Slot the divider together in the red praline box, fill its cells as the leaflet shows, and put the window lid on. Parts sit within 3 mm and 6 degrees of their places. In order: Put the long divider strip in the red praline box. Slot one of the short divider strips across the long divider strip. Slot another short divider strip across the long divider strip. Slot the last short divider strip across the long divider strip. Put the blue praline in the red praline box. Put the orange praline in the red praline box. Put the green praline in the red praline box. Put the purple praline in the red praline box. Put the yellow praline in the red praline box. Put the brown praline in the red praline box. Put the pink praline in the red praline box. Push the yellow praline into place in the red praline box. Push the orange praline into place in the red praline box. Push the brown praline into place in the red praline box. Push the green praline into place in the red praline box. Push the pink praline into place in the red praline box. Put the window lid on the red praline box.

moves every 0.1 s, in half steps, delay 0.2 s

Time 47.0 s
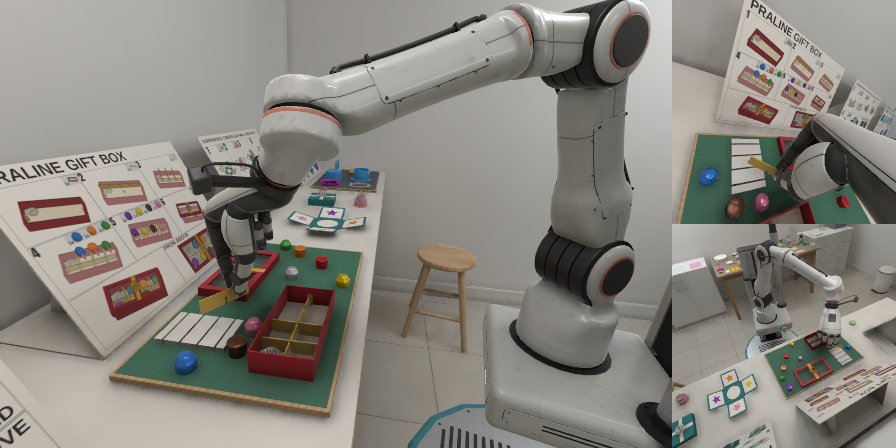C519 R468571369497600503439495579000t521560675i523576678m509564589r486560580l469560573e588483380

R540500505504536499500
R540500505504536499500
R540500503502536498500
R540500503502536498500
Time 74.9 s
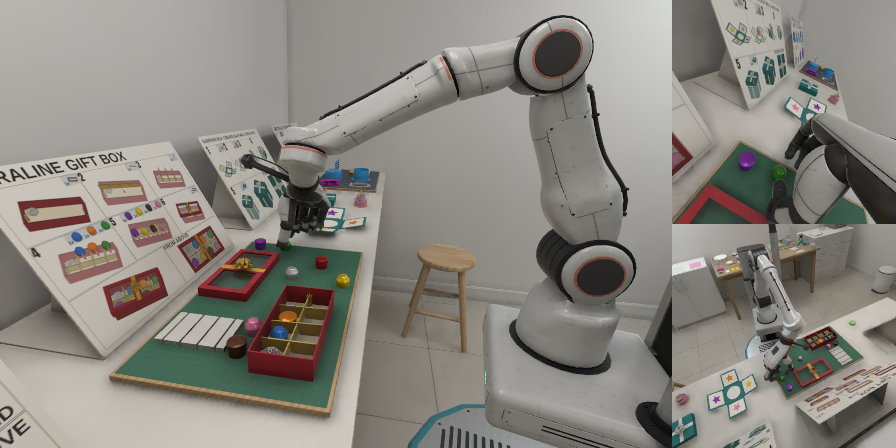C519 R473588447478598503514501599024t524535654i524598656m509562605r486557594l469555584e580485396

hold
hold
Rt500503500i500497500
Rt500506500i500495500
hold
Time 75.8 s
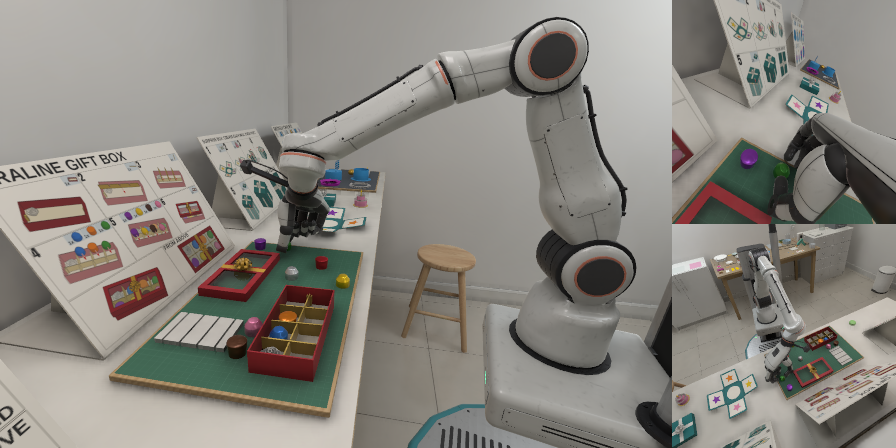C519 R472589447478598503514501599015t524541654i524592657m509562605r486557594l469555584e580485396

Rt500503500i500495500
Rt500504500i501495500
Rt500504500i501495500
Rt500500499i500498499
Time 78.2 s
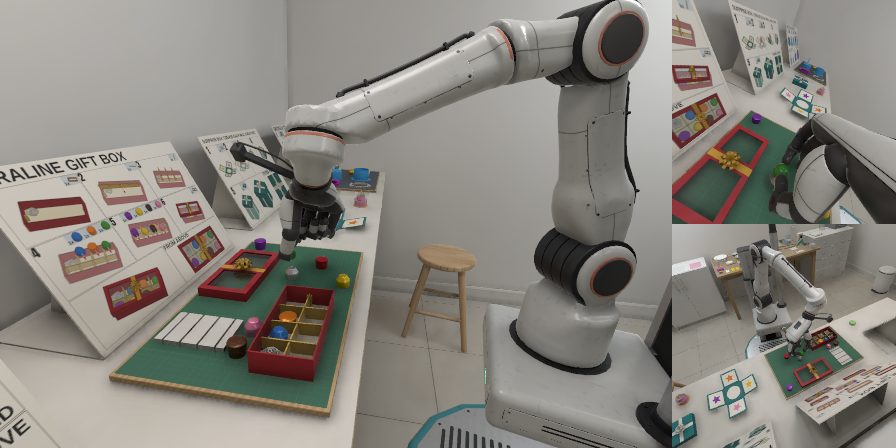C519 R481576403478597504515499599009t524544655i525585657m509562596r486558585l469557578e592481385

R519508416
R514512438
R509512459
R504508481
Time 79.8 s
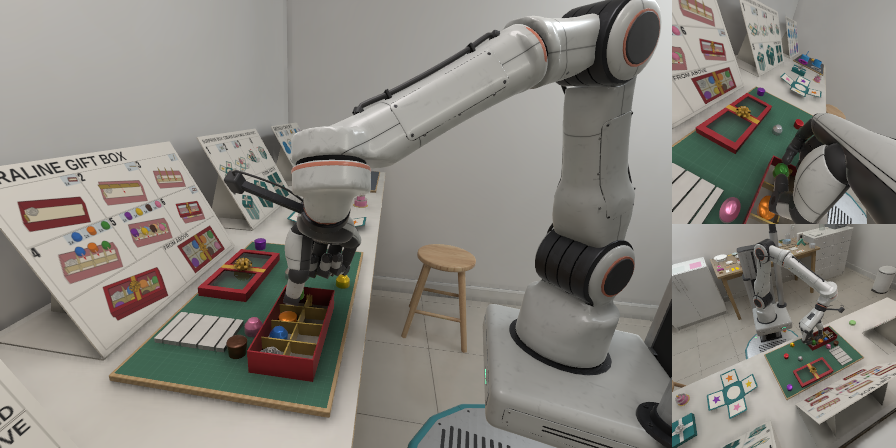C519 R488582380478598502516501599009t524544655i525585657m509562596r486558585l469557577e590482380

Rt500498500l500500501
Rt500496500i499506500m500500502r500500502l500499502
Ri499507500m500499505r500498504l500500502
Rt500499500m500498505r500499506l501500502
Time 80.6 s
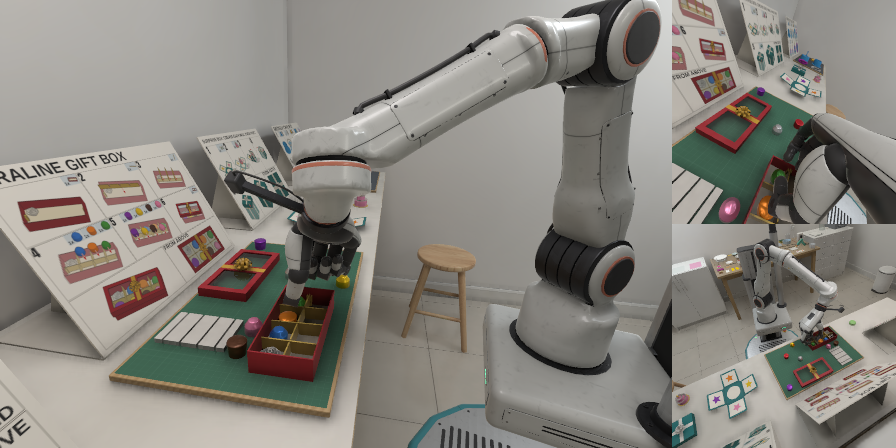C519 R488582380478598502516501599015t524541655i524592657m509561603r486557592l469557581e590482380

Ri500499499r500500501
Rl501499502
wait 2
R494486515502496502500t499494500i499505500
R489472532502492502500
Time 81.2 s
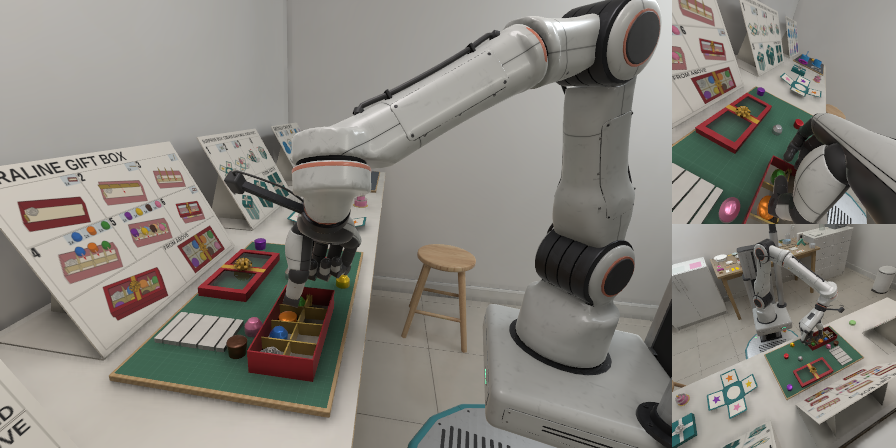C519 R487581380478598503515501599015t524541655i524592656m509561605r486557594l470556584e590482380

R478470559501484504500
R470476579501478506500
R465486592500478508500
R462494596500478508500
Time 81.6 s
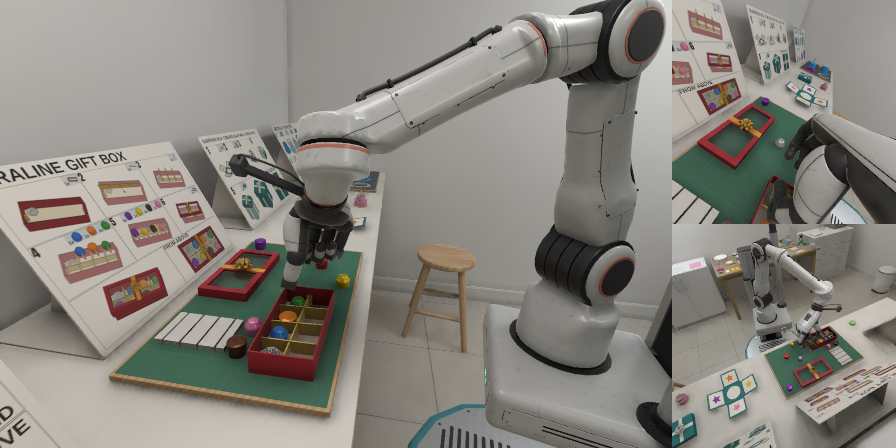C519 R482576394475597500502501600023t523535655i524597656m509562605r486557594l470556584e595480384

R461498598502476509500
R463496598502476509500
R463496598502478511500
R461498600504478511500
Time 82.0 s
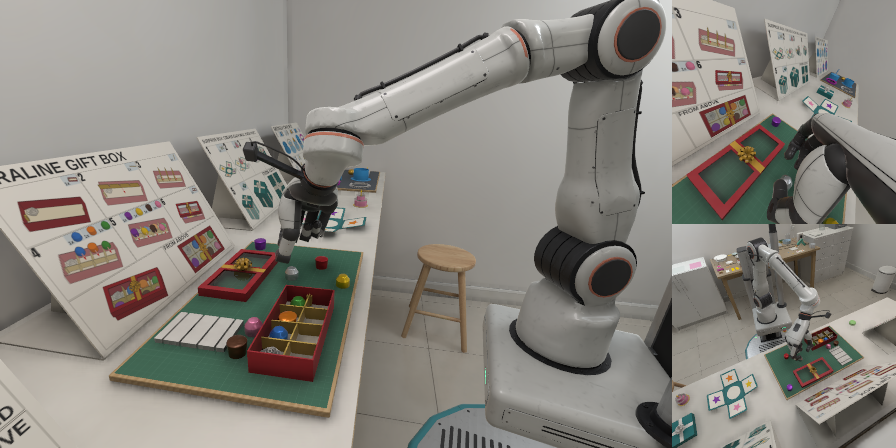C519 R474576412472596495486501599023t523535655i524597656m509562605r486557594l470556584e598480389

R463504598504476511500
R463508598502476511500
R465514592502478511500
R469520583502482509500
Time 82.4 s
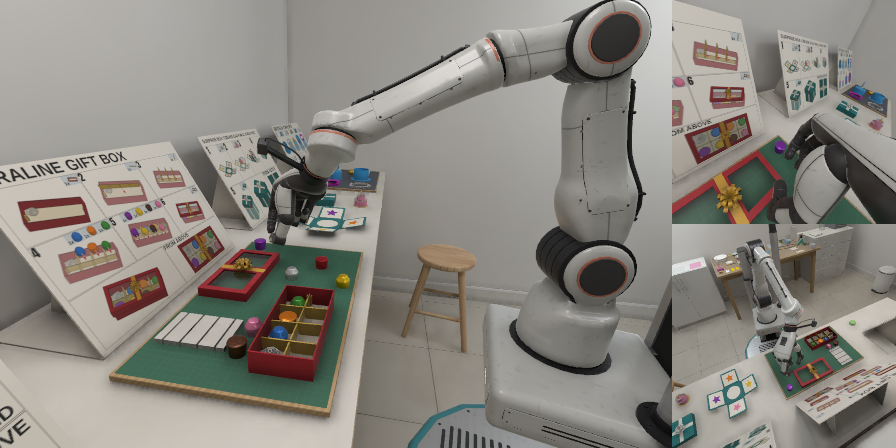C519 R465577433468594490467499595023t523535655i524597656m509562605r486557594l470556584e595480393

R478520563503486507500
R484516542503492507500
R493508521503496505500
hold
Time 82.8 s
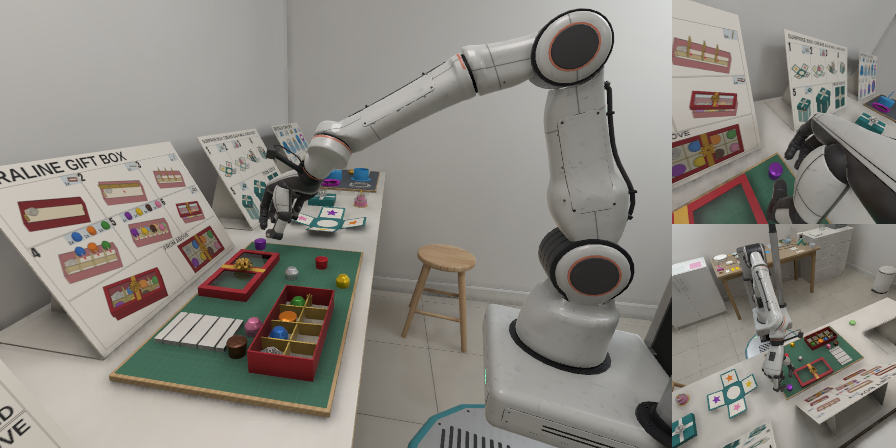C519 R459582448466593486456497590023t523535655i524597656m509562605r486557594l470556584e589482398

hold
hold
hold
hold
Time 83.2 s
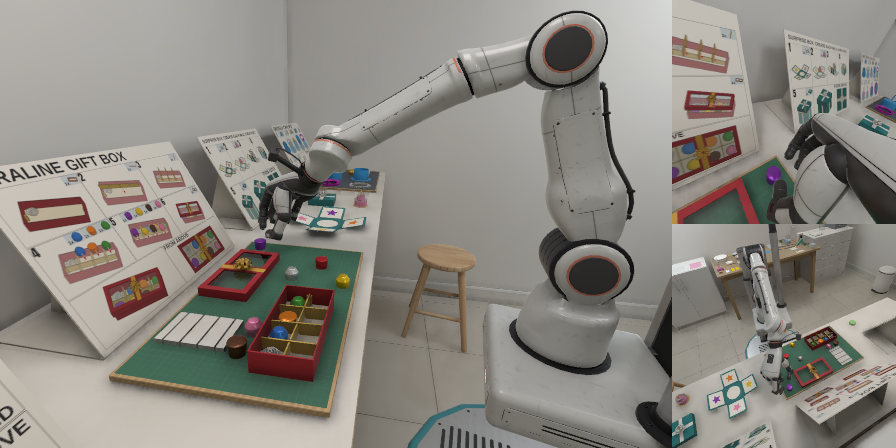C519 R459582448465593487456496590023t523535655i524597656m509562605r486557594l470556584e589482399

hold
R502498498
hold
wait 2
R495510497
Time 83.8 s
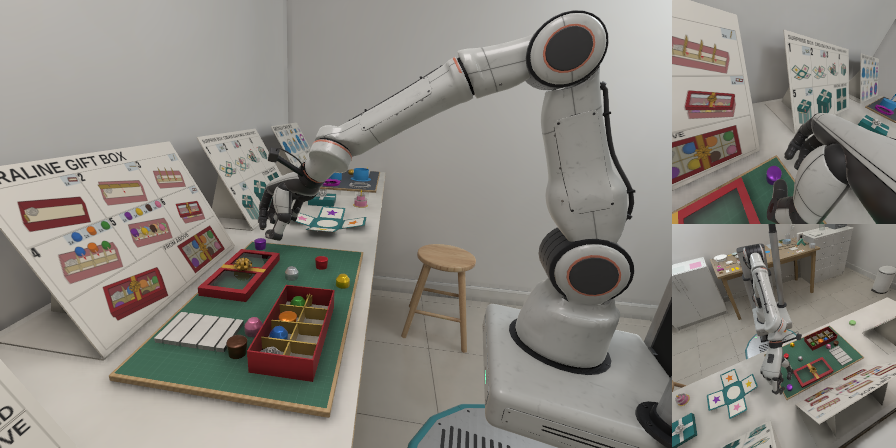C519 R459582448465593487456496590023t523535655i524597656m509562605r486557594l470556584e589482399

R489522493498500502500
R489526493
R491520496
R493518496
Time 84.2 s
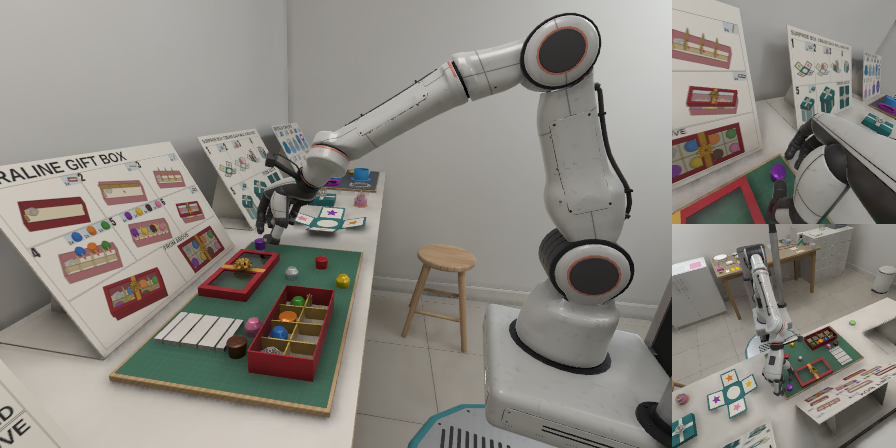C519 R456586447465593486456497590023t523535655i524597656m509562605r486557594l470556584e586483399

R495516497
hold
hold
hold
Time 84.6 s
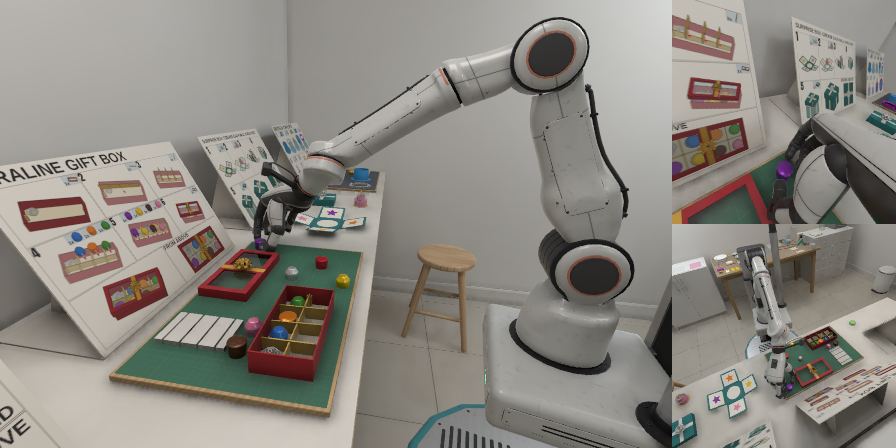C519 R455590446465593486456497590023t523535655i524597656m509562605r486557594l470556584e583484400

Rt501507500i500497500
Rt501509500i501495500
Rt501507500i501495500
Rt500502500i500495500
Ri500495500
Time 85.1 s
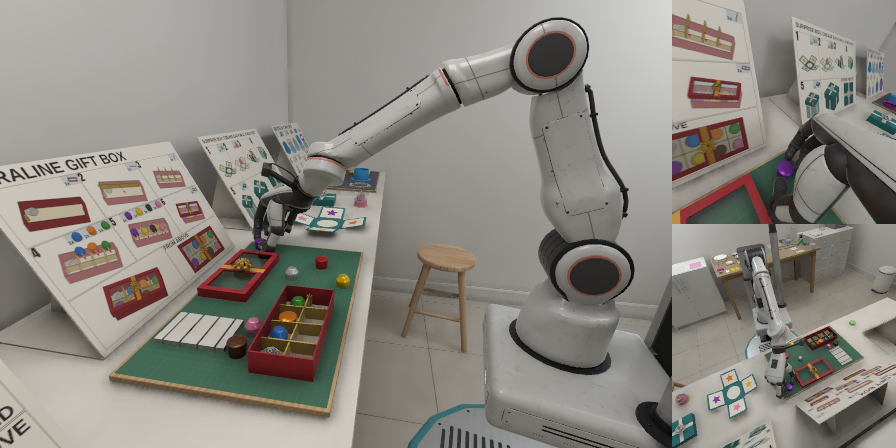C519 R455589446465593486456497590014t524542655i524594657m509562605r486557594l470556584e583484400

Rt500496500i500499500
Rt500498499i500498499m500500498r500501498l501500498
Rt500500499m500500496r500500496l501500496
Rt500503499i500496499m500500495r500500496
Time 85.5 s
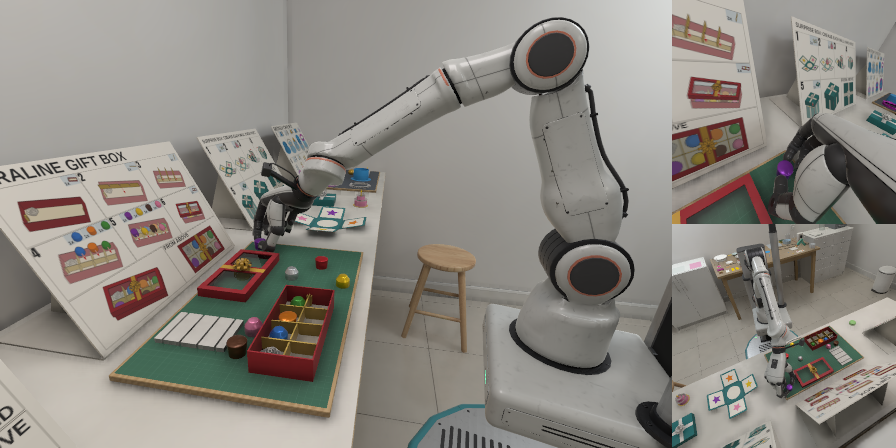C519 R455589446465593486456497590014t524541655i525591657m509561605r486557593l470556584e583484400

Rm500500495r500500496l500501496
Rm500500496r500501496
Ri500497499m500501497l500501497
Rt500503499m500501497r500502498
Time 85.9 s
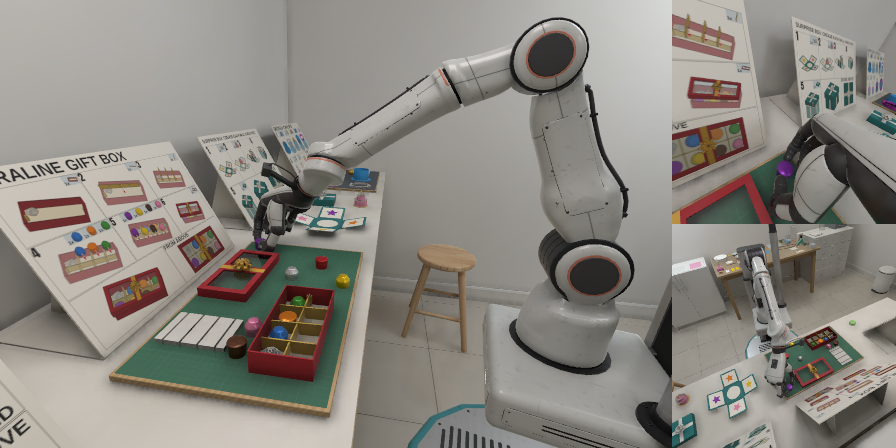C519 R455589446465593486456497590012t524542654i525589656m509561598r486557588l470557579e583484400

Rr500502498
hold
hold
R504498501
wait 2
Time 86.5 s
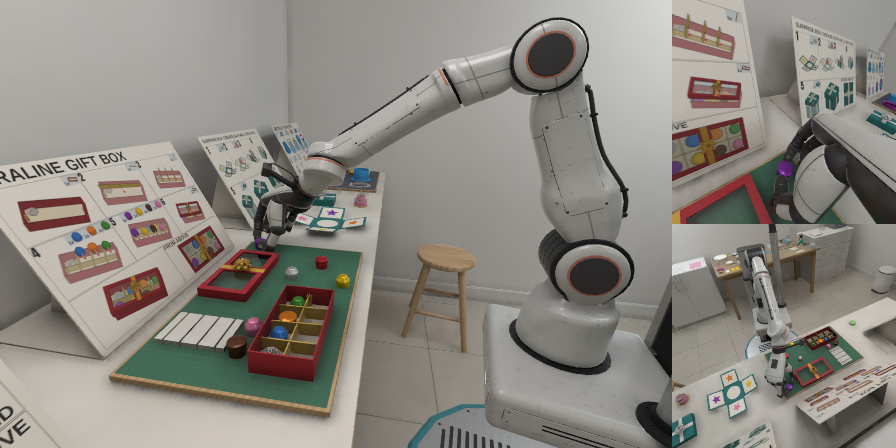C519 R455590446465593486456497590012t524542654i525588656m509562595r486559585l469557577e583484400

hold
R505482489500502500500
R510464476500504500500
R520452449500508500500
R529452429500514500500
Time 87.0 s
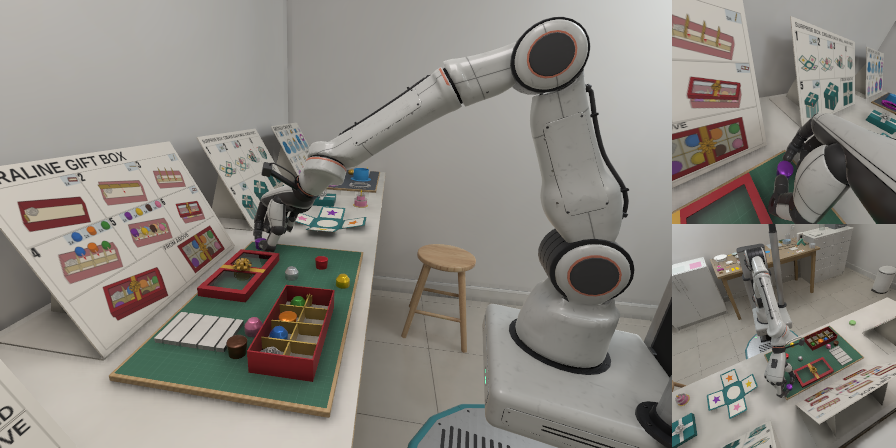C519 R456587445464592486457497590012t524542654i525588656m509562595r486559585l469557577e586483398

R533458411500516498500
R536470404500516498500
R537486400498516498500
R537496400498516498500
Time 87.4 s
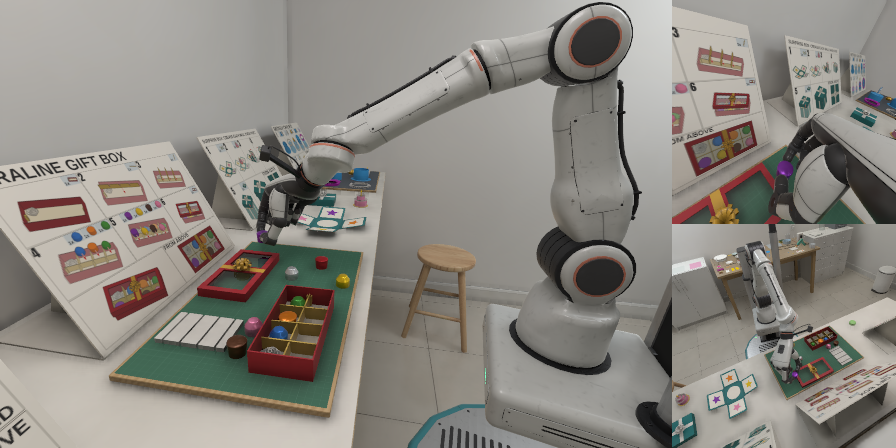C519 R461578429463592491467496594012t524542654i525588656m509562595r486559585l469557577e596480392

R537502400498516498500
R538502398498516498500
R539502400497514497500
R537500400497514495500
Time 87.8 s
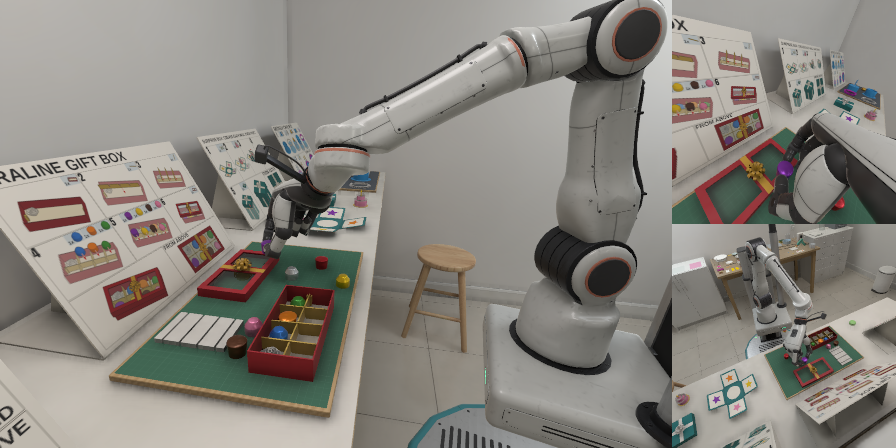C519 R470576404461592497482495598012t524542654i525588656m509562595r486559585l469557577e600479388

R537500402497516495500
R537502400498516498500
R537502400498514498500
R537502400497514497500
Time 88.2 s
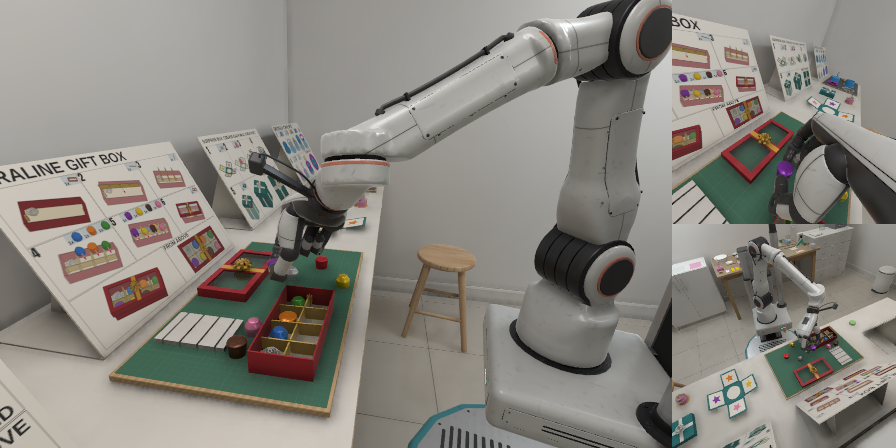C519 R478576383461592502494495600012t524542654i525588656m509562595r486559585l469557577e598480383

R537502402497516497500
R537502402498516498500
R534506405498514498500
R532512415497514497500
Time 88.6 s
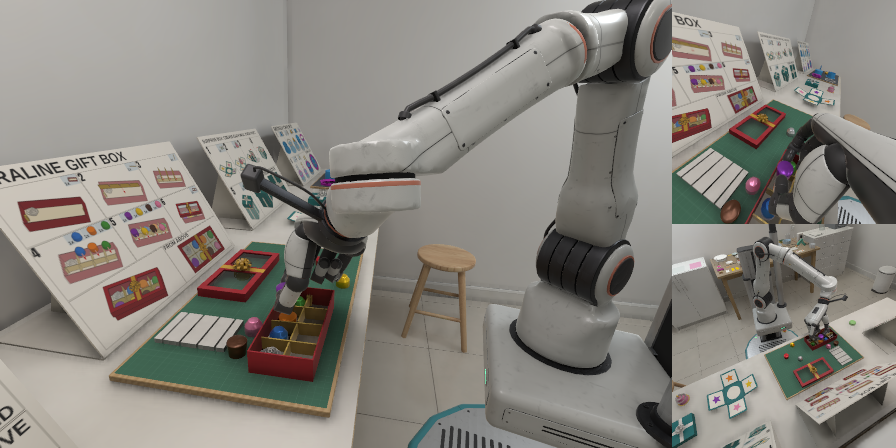C519 R485576364462592506505496600012t524542654i525588656m509562595r486559585l469557577e593482376

R525514434497510497500
R517512455498506498500
R509506479
hold
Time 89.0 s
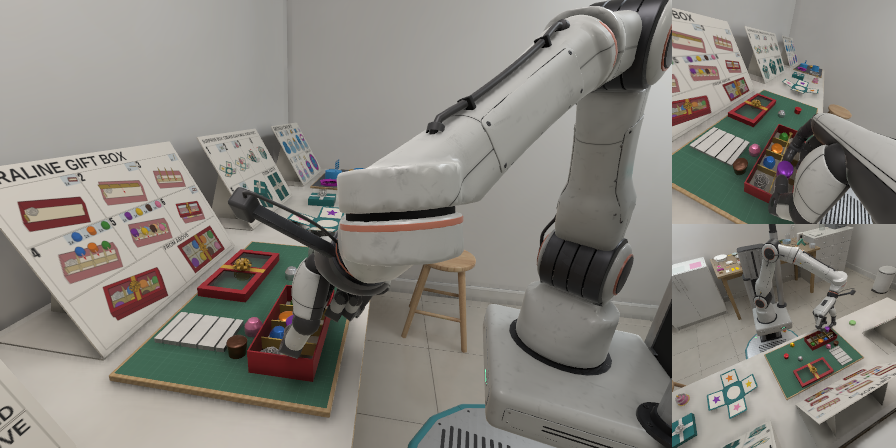C519 R491579347463592509514496599012t524542654i525588656m509562595r486559585l469557577e588485368

hold
R502500500498500500500
hold
hold
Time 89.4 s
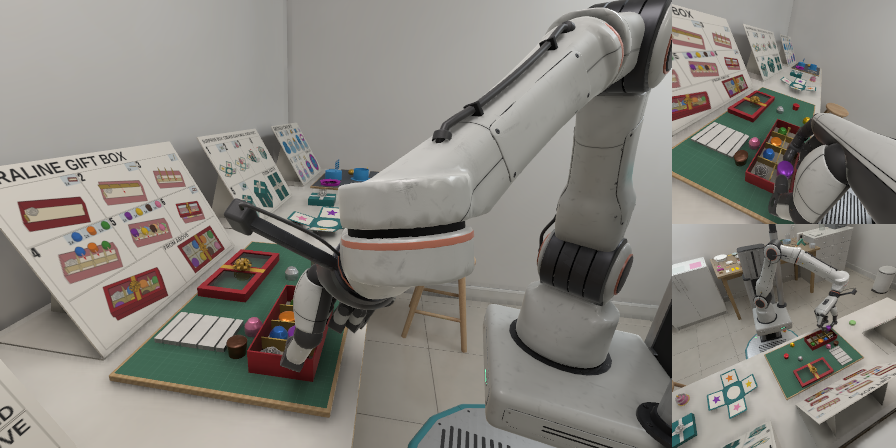C519 R492579345464593509515496599012t524542654i525588656m509562595r486559585l469557577e588485368

R503502505
R505508507
R503512507
R501510504
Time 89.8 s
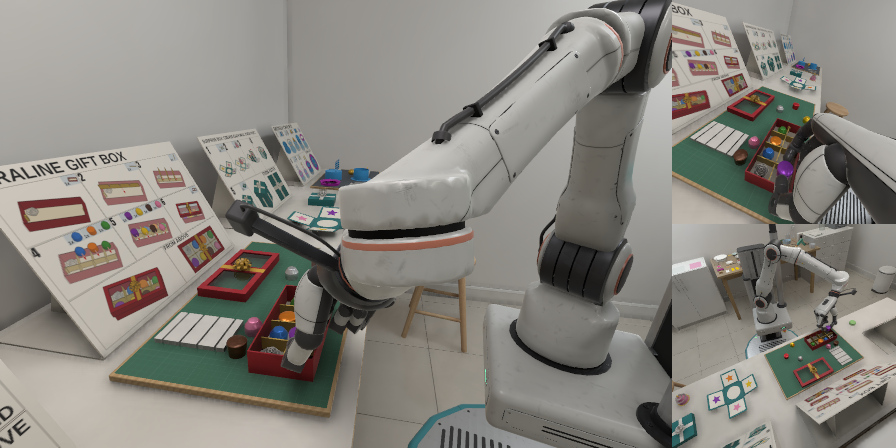C519 R492580346464593509515496599012t524542654i525588656m509562595r486559585l469557577e588485368

hold
Rt501502500i500498499
Rt500501500i500499500
Rt500499500i500501500
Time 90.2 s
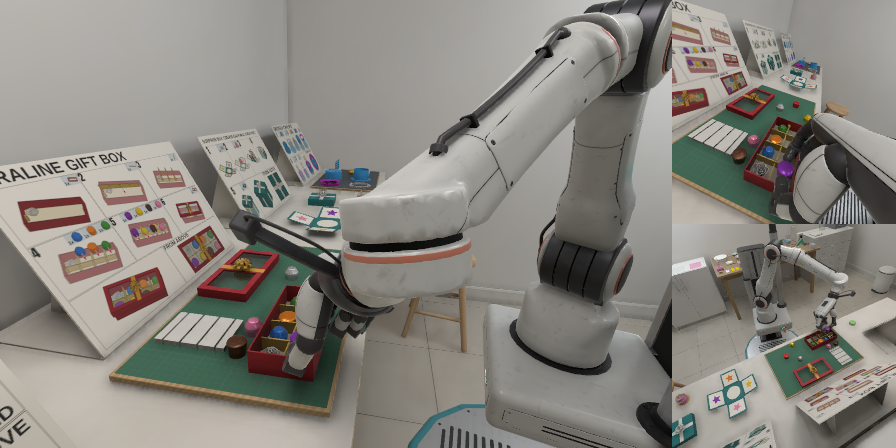C519 R492582346464593509515496599012t524542654i525589656m509562595r486559585l469557577e588485368

hold
Rt500498500i500502500
Rt500497500i500503500
hold
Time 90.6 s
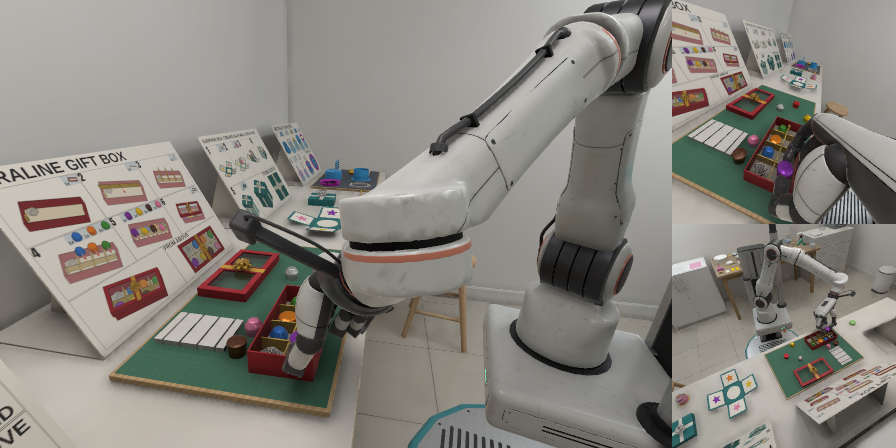C519 R492582346464593509515496599014t524541654i525590657m509562595r486559585l469557577e588485368

Rt500499500i500503500m500500503r500499502l500499502
Rm500499504r500500503
Rr500500503l500500502
Rm500500503r500500503l501500502
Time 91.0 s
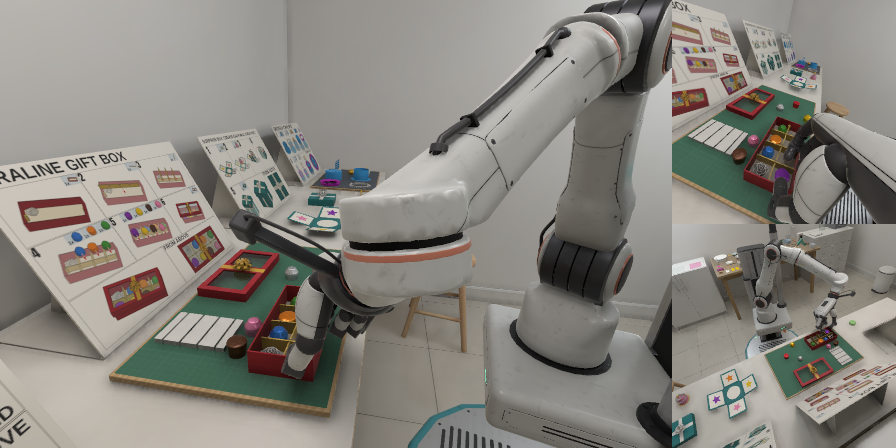C519 R492582346464593509515496599018t524539654i525594657m509562598r486558587l469556578e588485368

Rm500500504r500500503l501500502
Rm500500505r500500503l501499504
Rr499500503l500500502
Rr500499502l500500503
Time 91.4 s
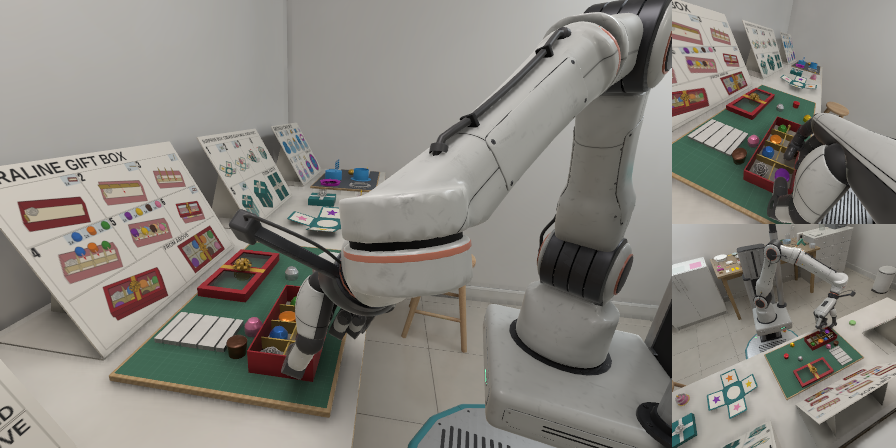C519 R492582346464593509515496599018t524539654i525594657m509561604r486559591l470556582e588485368

R502496502t499498500i499503499m500500501
R505486513t499497500r500499501
R509474531498500498500i499503500r500499501
R518470557497500495500
R523474579497500493500
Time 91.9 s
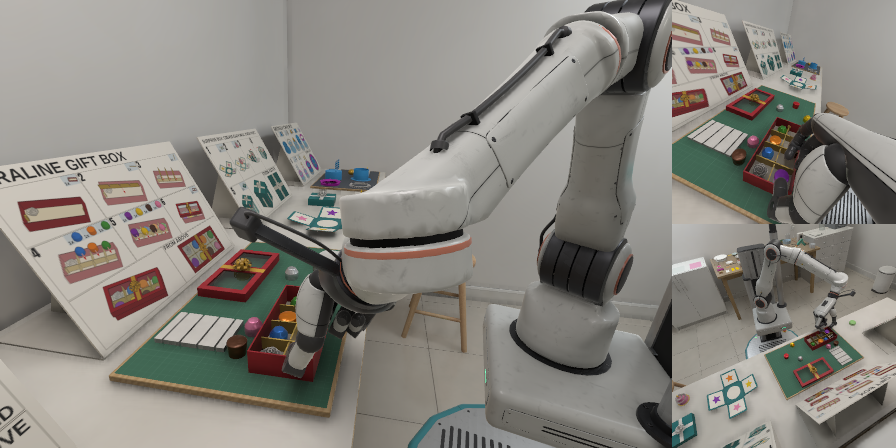C519 R493580348464593509515497599021t523537654i524597656m509561605r486558593l470556584e590484370

R529486591498500491500
R530494595498502491500
R529498597498502491500
R531498597498502491500
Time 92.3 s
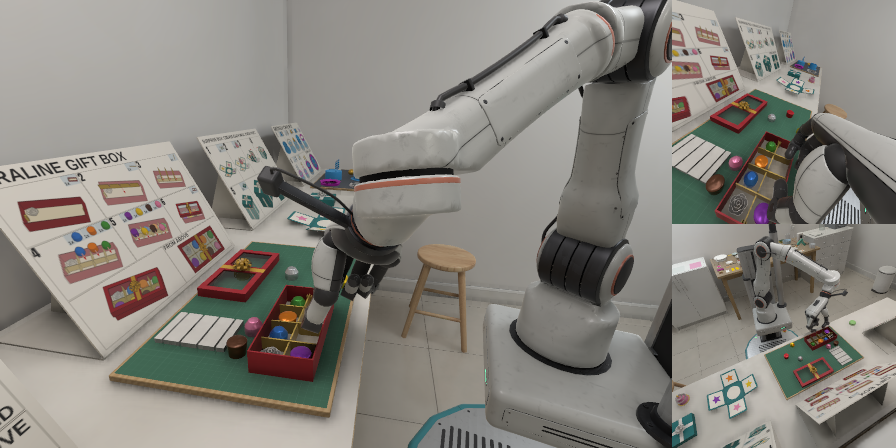C519 R499576368470595506514499599023t523536654i524598656m509561605r486557593l470556584e600480381

R531502597500502492500
R532506595500500492500
R529514589499500494500
R524520581499502494500
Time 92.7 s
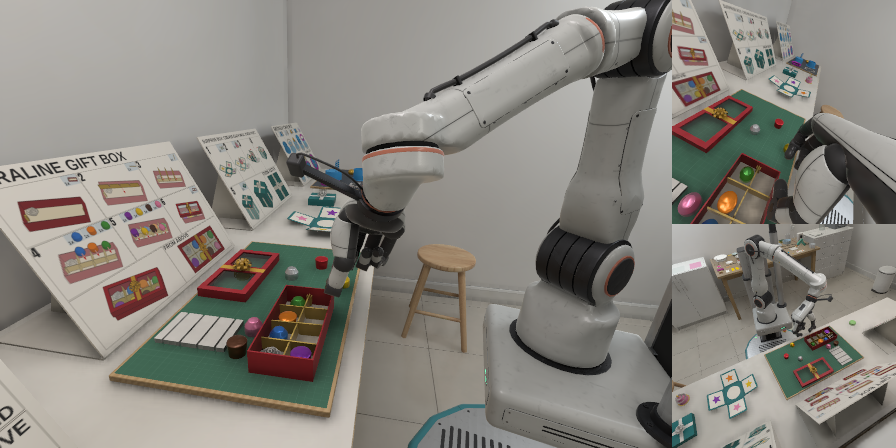C519 R506577389476597503514501599023t523536654i524598656m509561605r486557593l470556584e611478388

R519520562501502494500
R511516540
R506508520502502498500
R503502507
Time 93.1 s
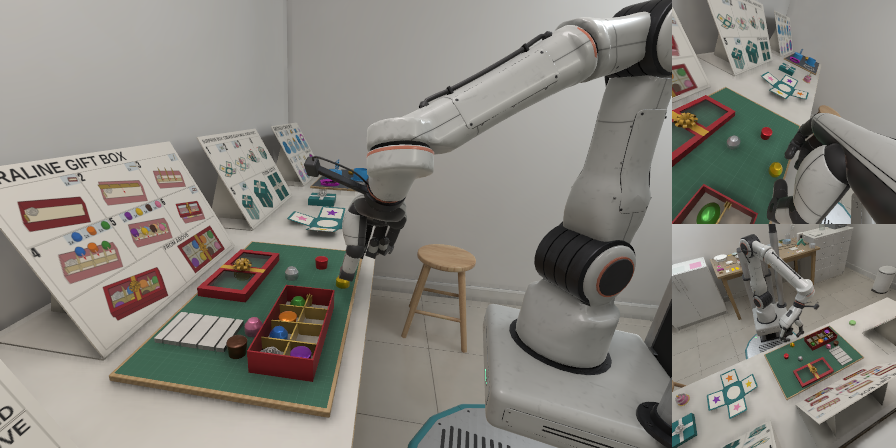C519 R510581402479598502514501599023t523536654i524598656m509561605r486557593l470556584e616478390

hold
hold
hold
hold
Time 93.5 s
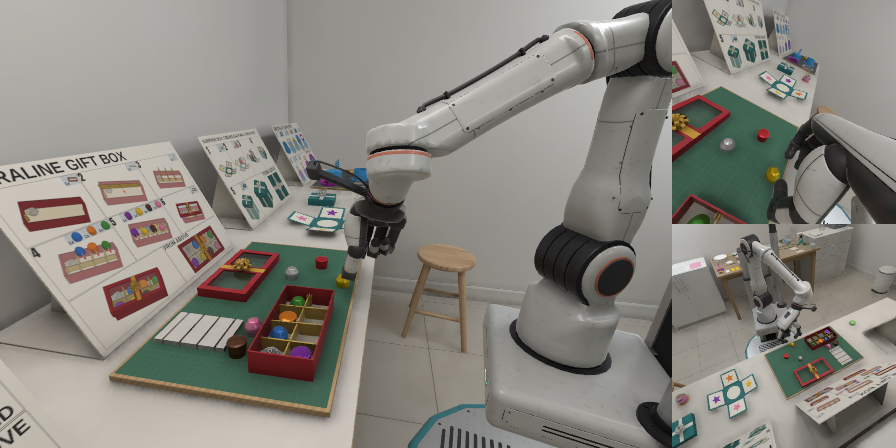C519 R510581403480598502515501599023t523536654i524598656m509561605r486557593l470556584e615478390

R502502502
hold
hold
hold
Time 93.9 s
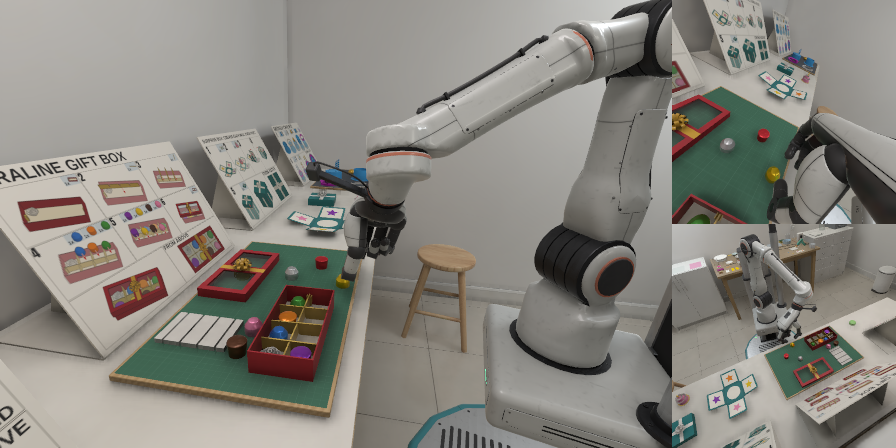C519 R510582403480598503515501599023t523536654i524598656m509561605r486557593l470556584e615478390

R497510503
R493522505
R493526503
R497520503
R498518502500498500500
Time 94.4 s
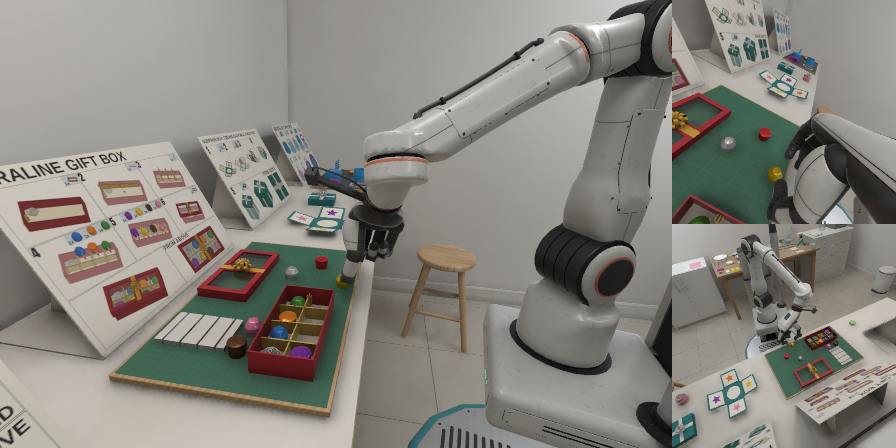C519 R509585403480598503515500599023t523536654i524598656m509561605r486557593l470556584e612478389

R498516502
hold
hold
hold
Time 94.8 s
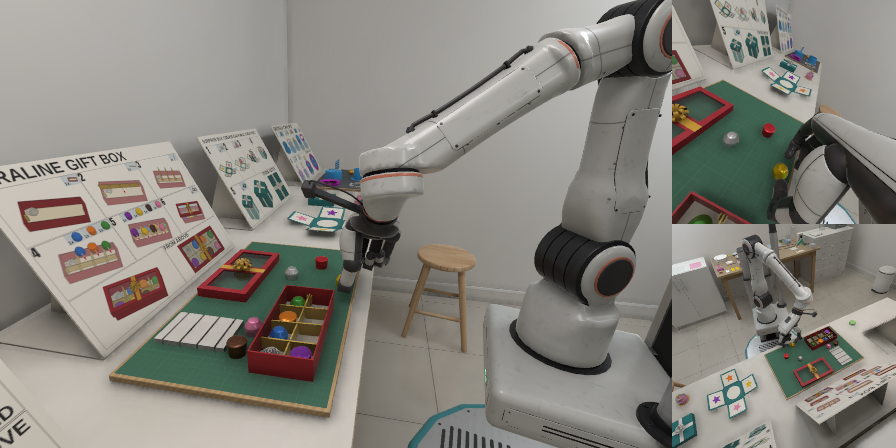C519 R509589404480598503515500599023t523536654i524598656m509561605r486557593l470556584e610478388

Rt501507500i501495500
hold
Ri501495500
Rt500501500i500495500
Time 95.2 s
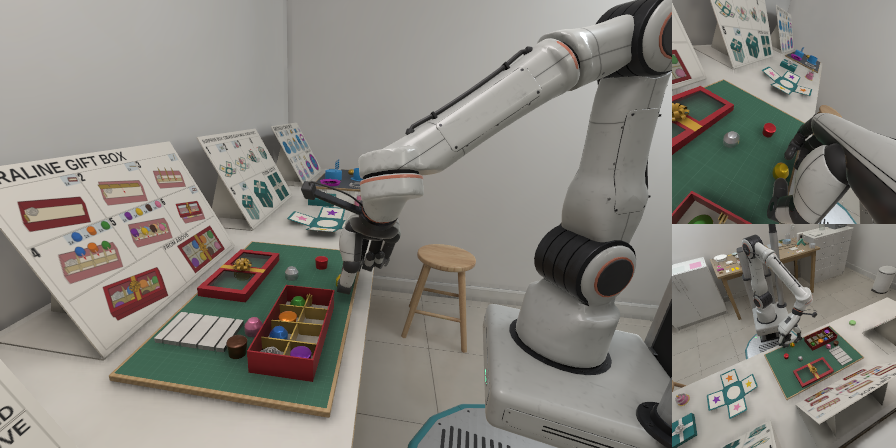C519 R509589404480598503515500599014t524542654i525593656m509561605r486557593l470556584e610478389

Ri500495500
Rt500501500i500495500
Rt500503500i501495500
Rt500504500i501495500
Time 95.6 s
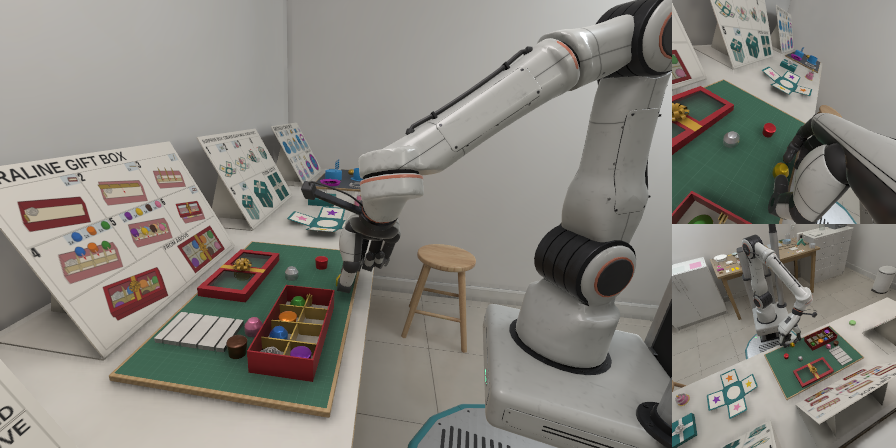C519 R509589404480598503515500599011t524543654i525589657m509561605r486557593l470556584e610478389

Rt500504500i501495500
Rt500500499i500499499
Rt500501499i500498498m500500497r500501497l501500497
Rm500500495r500500496
Rt500503499i500497499r500500496l501500496
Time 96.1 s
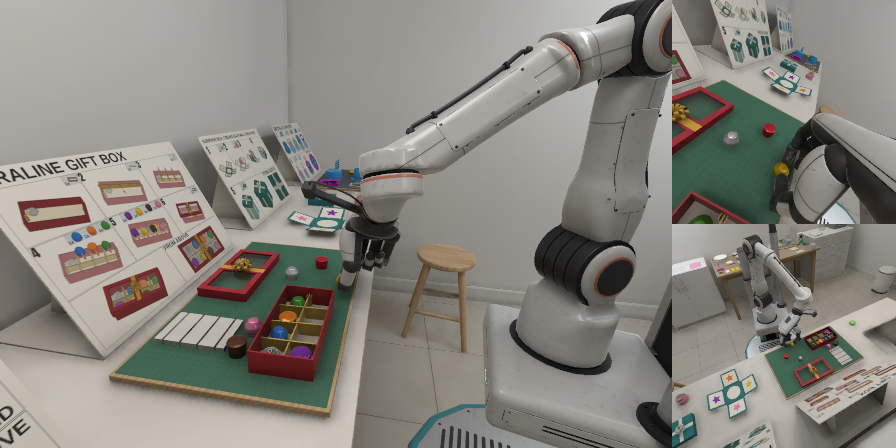C519 R509589404480598503515500599008t524544654i525585656m509561603r486557592l470556583e610478389

Rm500500496r500500496l500500496
Rm500500496r500501496l500501497
Rt501503499m500501497l500501498
Rm500501498r499502498l500501498
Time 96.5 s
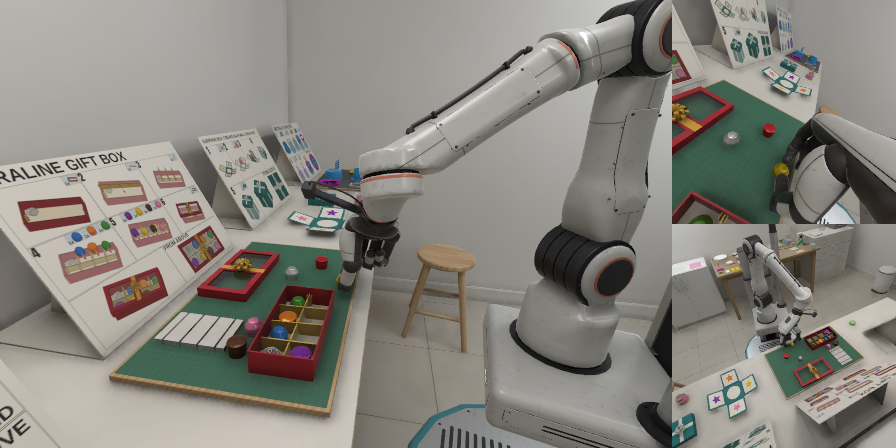C519 R509589404480598503515500599008t524544654i525585656m509562598r486557587l470556579e610478389

R499492496
R497474485
R490458465l501500500
R482450443t500503499
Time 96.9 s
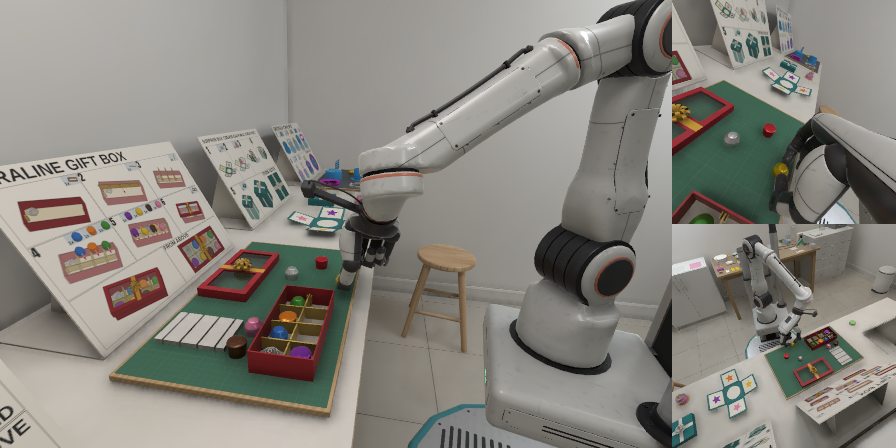C519 R508585401480598503515500599008t525544654i525585656m509563596r486559585l469557577e611478389

R477458423l501500501
R473472410
R471486403
R469494403
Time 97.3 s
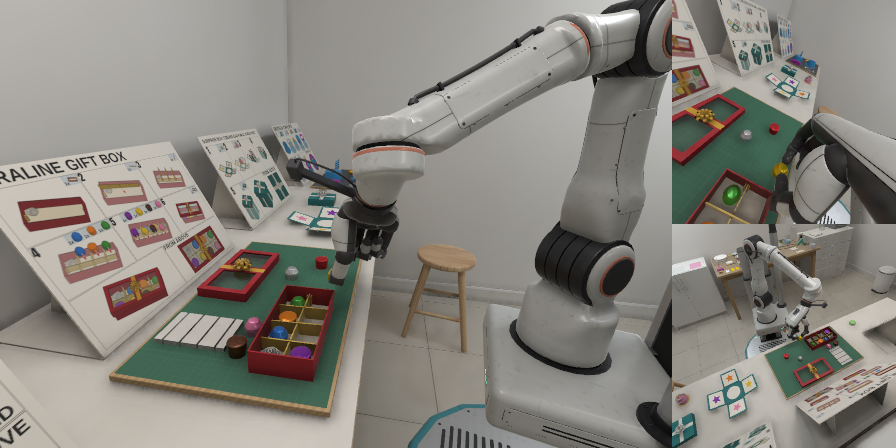C519 R503577383480598503515500599008t524544655i525585656m509563596r486559585l470557578e606479386

R470500405
R473504410
R477508423l500500499
R484510445
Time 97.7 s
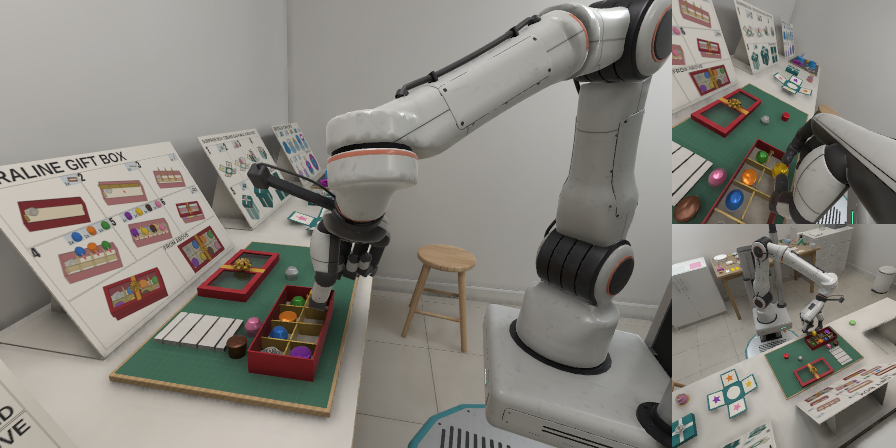C519 R496577363480598504515499599008t524544655i525585656m509562596r486559585l470558578e594481378

R491508469
R498504489
hold
R502500502
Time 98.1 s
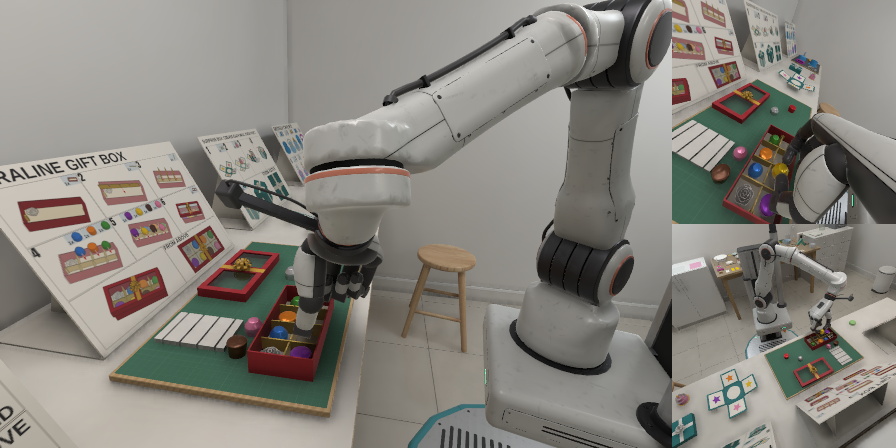C519 R494579357480598503515500599008t524544655i525585656m509562596r486559585l469558577e589483374

hold
R502504500l501500501
R506512499
R508516500
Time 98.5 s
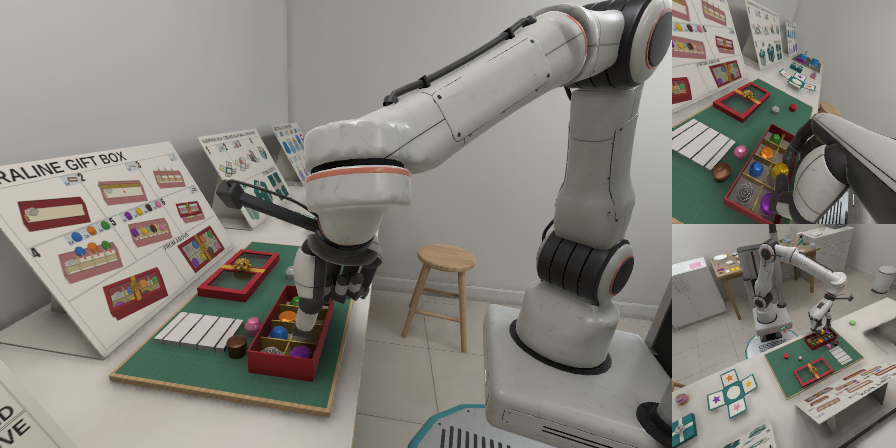C519 R494579357480598502515501599008t524544655i525585656m509562596r486559585l469558577e589483374

R506518501
R504518501
R502516500
R502510500
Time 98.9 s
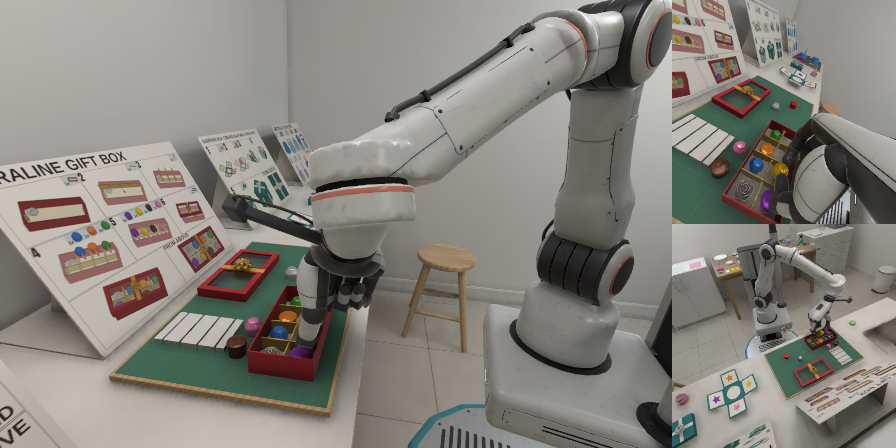C519 R495584357480598503515500599008t524544655i525585656m509562596r486559585l469558578e589483373

R502504502
Rt500501500i500499500
Rt501500500i500499500
Rt500499500i500501500
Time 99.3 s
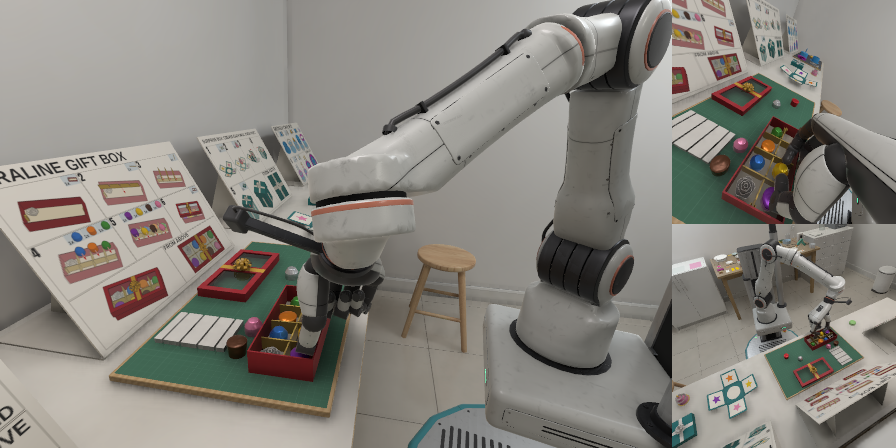C519 R495585357480598503515500599008t524544655i525585657m509562596r486559585l469558578e588484373

Rt500498500i500502500
Rt499495500i499507500m500500503r500500503l500499502
Rt500497500m500498505r500498504l501498504
Rt500499500m500498505r500497505l501498504
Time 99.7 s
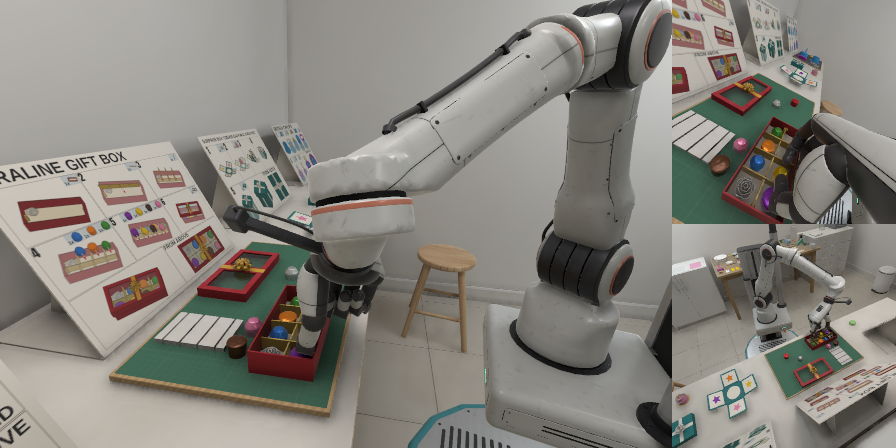C519 R495585357480598502515500599012t524542655i525588657m509562597r486559586l469557578e588484373

Rm500500506r500498504l501499504
Rr500500503
Rr500501502l500500502
Rr500500502
